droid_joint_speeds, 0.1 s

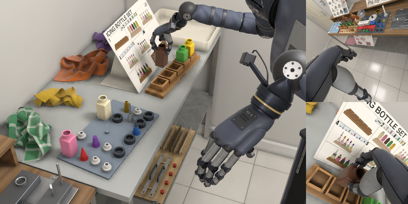R joints -44 28 59 110 37 -64 22, 203 -657 167, 0 0 -100, 59 -81 0, 38, tips 15 18 124, 23 72 125, 6 71 125, -10 42 56, -22 41 52. L joints 79 53 -58 124 63 -97 61, 498 201 437, 0 0 -100, -100 0 0, 96, tips 15 12 123, 21 -106 124, 4 -106 125, -13 -107 122, -28 -104 102. Torso joints 888. Camera 856 610 997, -34 -71 -62, -90 44 0

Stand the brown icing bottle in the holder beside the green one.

[-0.31, -0.24, 0.30, -0.25, 0.45, 0.35, -0.55, 0.76, 0.000, 0.000, 0.000, 0.000, 0.000, 0.000, 0.000, 0.000, 0.000, 0.000, 0.000, 0.000, 0.000, 0.000, 0.000, 0.00, -0.01, 0.00, 0.00, 0.00, 0.00, 0.00, 0.00, 0.000, 0.000, 0.000, 0.000, 0.000, 0.000, 0.000, 0.000, 0.000, 0.000, 0.000, 0.000, 0.000, 0.000, 0.000, 0.000]
